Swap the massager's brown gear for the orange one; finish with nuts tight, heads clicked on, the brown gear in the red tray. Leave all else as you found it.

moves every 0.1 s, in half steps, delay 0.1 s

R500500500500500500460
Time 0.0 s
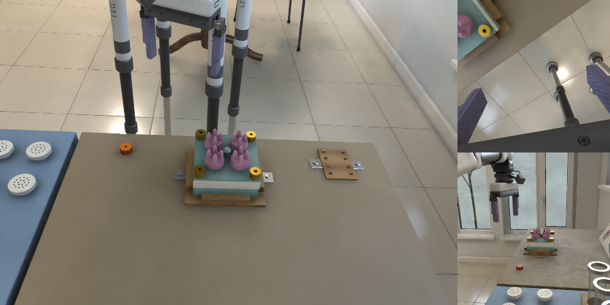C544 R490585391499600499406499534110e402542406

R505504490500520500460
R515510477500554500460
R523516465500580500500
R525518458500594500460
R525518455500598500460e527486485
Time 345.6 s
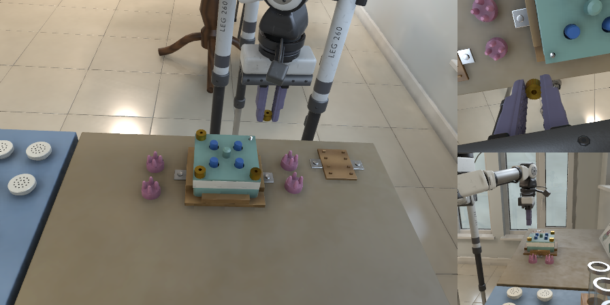C544 R527600376500600500401500484016e453555426

R466492479498436501500
R480496488498464501500
hold
R500500500500498500500
hold
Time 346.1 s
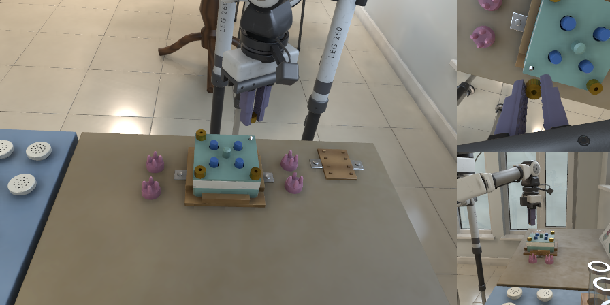C544 R521599372500600500414499448016e452559428

R502504499
R503518497
R506534498
R506538498
R503536497
R502528499
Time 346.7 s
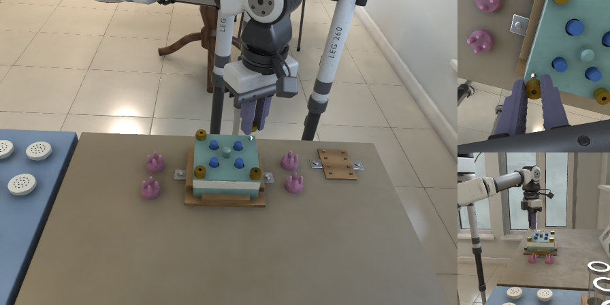C544 R522604372500600500414500448016e452562427

R500522500
hold
hold
hold
R500502500500548500500
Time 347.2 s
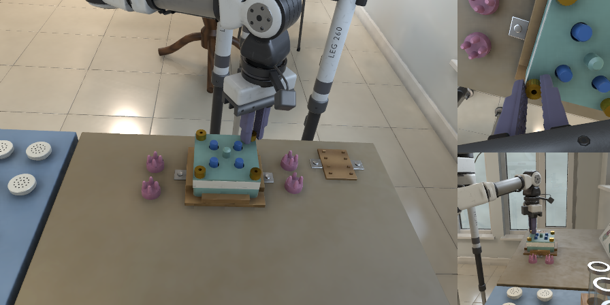C544 R522608372500600500414500448016e452564427

R500502500501598502500
R500502500501622502500
R500502500502624499500
R500502500502626499500
R502502499502626499500
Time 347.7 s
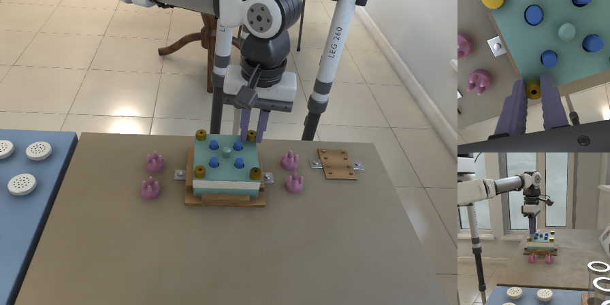C544 R522609372500600500402500522016e452559428

R502502499500626500500
R503502500500624500500e503478503
R503502497502624499500
R503502497502624499500
R503502497500624500500
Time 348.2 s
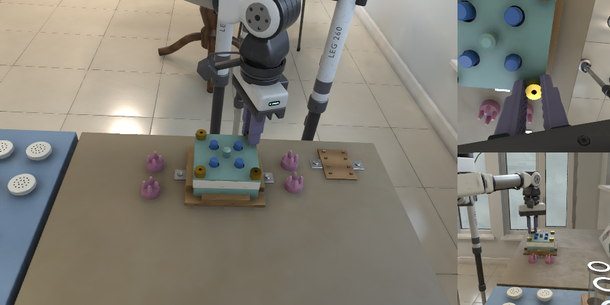C544 R521609372500600500477500597016e452553430

R505500496500624500500
R505500496500624500500
R503500495499624498500
R503500495499624498500
R503500495500624500500
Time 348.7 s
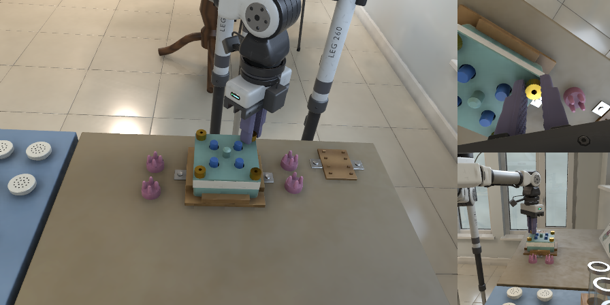C544 R521609372500600501577500564016e454543432

R504500492500626500500e508472501
R502500493500626500500e500502497
R502500493497624500500
R502500493497624500500e499508498
R502500493498624501500e500504494
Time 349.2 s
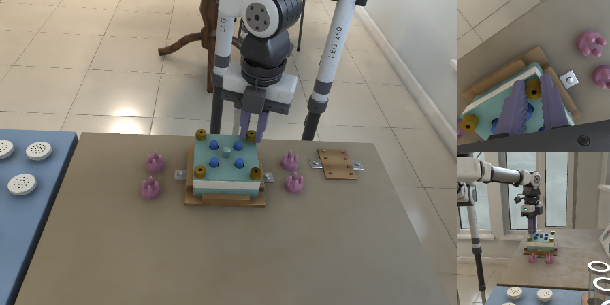C544 R522609372500600501592500460016e455538432

R500500494500624500500e502500496
R500500494500624500500e499502498
R500500494500618500510
R499500496500586500508
R499500496498550501500e503486503
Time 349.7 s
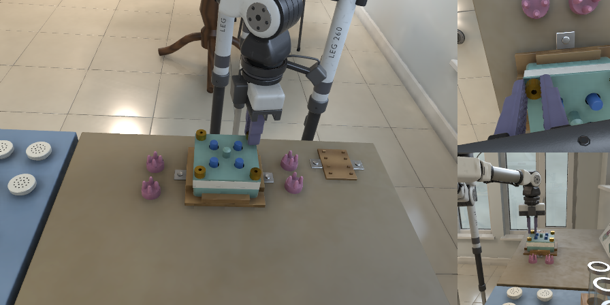C544 R522609372500600500507500400016e455538432

R499500496498522501500
hold
hold
hold
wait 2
R500500500500452500500
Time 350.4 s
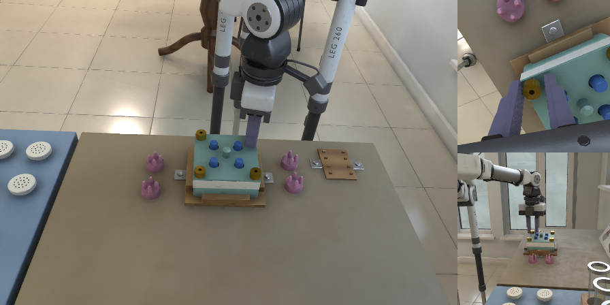C544 R522609371499600500483500401024e456536432

R500500500500402500500
R500500500500378500500
R500500500500378500500
R500502500500378500500e489544493
R500502500499376498500
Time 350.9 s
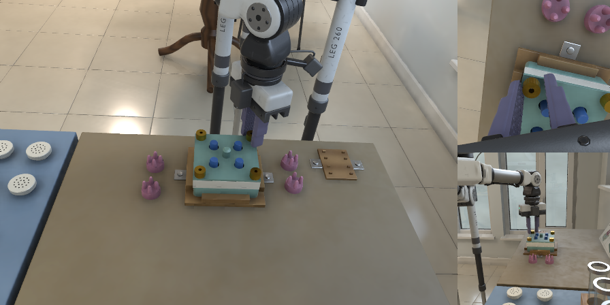C544 R522609371500600500557500418024e454543431

R500500500499376498500
R498500501498376501500
R500500500498376501500
R501500502500378500500
R500500500500378500500
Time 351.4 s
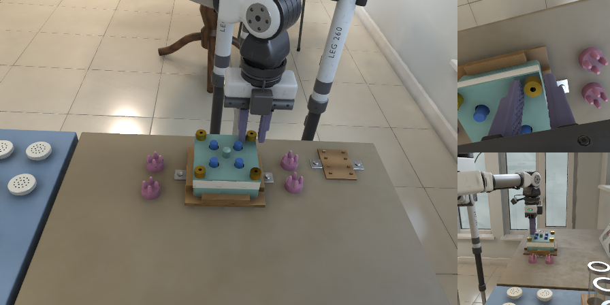C544 R522609371500600500599500514024e452552430

R500500500499376498500
R500502500499376498500
R500500500500376500500
R500500500498376501500e501528492
R500500500498376501500
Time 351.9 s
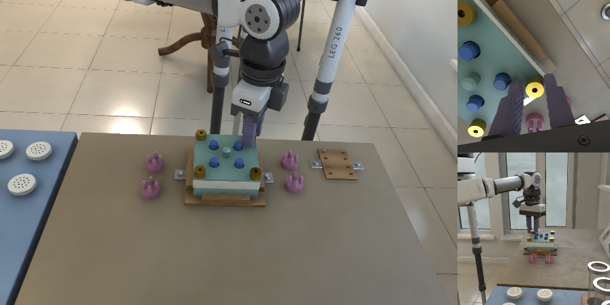C544 R522609371500600500532499595024e452559428

R500502500499378498500
R500500500500378500500e498488504
R500500500500376500500
R498498501498376501500
R500500500499376498500
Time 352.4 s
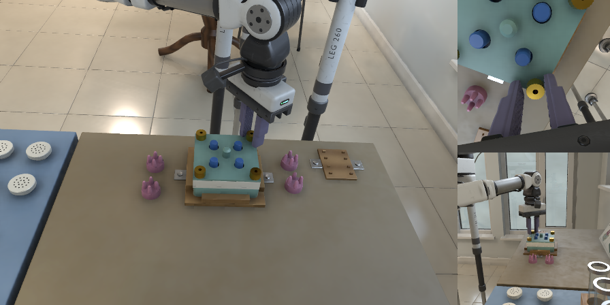C544 R522609372500600500430499571024e452561428

R500502500500376500500e498484504
R500500500500376500500
R500498500498384501487e498494501
R500500500499414498500
R500502500500450500500
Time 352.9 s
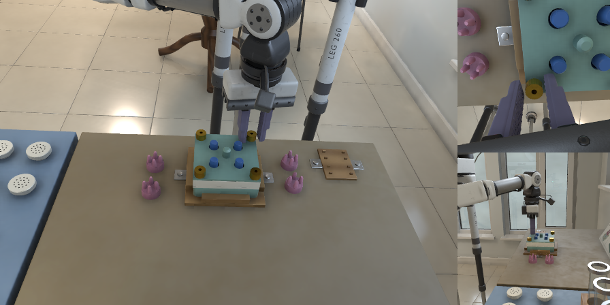C544 R522609372500600500404500471024e452562428

R500502500500480500500
R500500500500494500500
hold
hold
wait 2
R500500500500550500500
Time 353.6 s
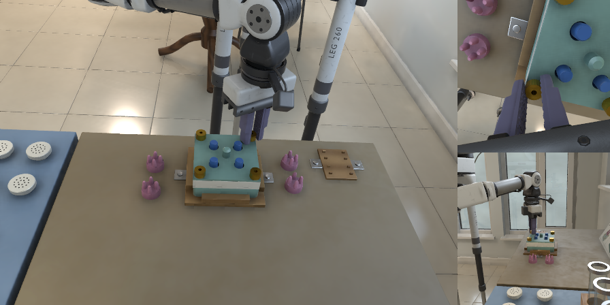C544 R522609372500600500413500450017e452563428

R500500500501598502500
R500500500501622502500
R502500499500622500500
R502500499500624500500
R502500499502624499500
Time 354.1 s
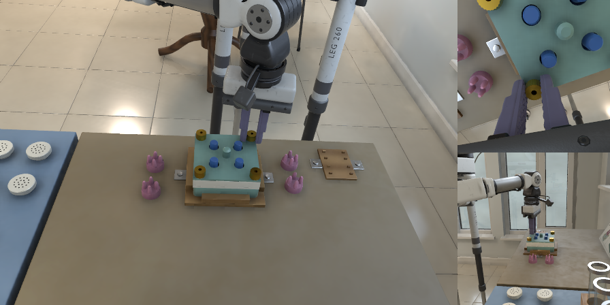C544 R522609372500600500403500525017e452558429

R502498499502624499500
R502498499500624500500
R503498497500624500500e504476502
R503500497500622500500
R503498497500622500500
